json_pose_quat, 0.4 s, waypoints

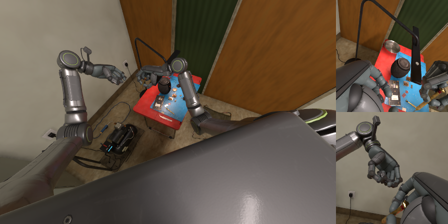R 623 -40 319, -7 59 -80, 76 55 34, 0, tips 22 43 127, 23 65 130, 8 54 74, -12 51 67, -26 50 60. L 662 51 340, -54 -60 -59, -84 38 38, 10, tips 21 -36 128, 21 -76 130, 7 -52 88, -12 -48 79, -25 -47 71. Camera 120 -23 804, 49 -18 -85, -33 -94 0
{"right": {"position": [0.623, -0.040, 0.319], "rotation": [0.162, -0.392, -0.865, -0.269], "gripper": 0.000, "thumb": [0.022, 0.043, 0.127], "index": [0.023, 0.065, 0.130], "middle": [0.008, 0.054, 0.074], "ring": [-0.012, 0.051, 0.067], "little": [-0.026, 0.050, 0.060]}, "left": {"position": [0.662, 0.051, 0.340], "rotation": [0.445, 0.552, -0.701, 0.077], "gripper": 0.010, "thumb": [0.021, -0.036, 0.128], "index": [0.021, -0.076, 0.130], "middle": [0.007, -0.052, 0.088], "ring": [-0.012, -0.048, 0.079], "little": [-0.025, -0.047, 0.071]}}

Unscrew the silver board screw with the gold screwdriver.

{"right": {"position": [0.611, -0.118, 0.324], "rotation": [0.176, -0.534, -0.811, -0.162], "thumb": [0.024, 0.052, 0.123], "index": [0.024, 0.056, 0.124], "middle": [0.008, 0.053, 0.075]}, "left": {"rotation": [0.444, 0.552, -0.701, 0.077], "index": [0.021, -0.076, 0.129], "ring": [-0.012, -0.048, 0.078]}}
